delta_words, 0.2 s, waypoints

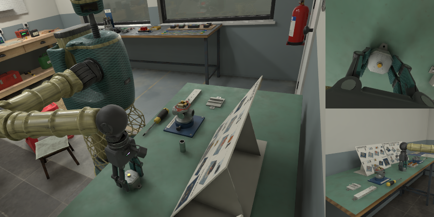R -184 547 499, 0 100 1, -59 1 -81, 56. Camera 574, -7 51 86, 99 13 0

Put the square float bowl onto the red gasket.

R up 50 ccw 1 close 3
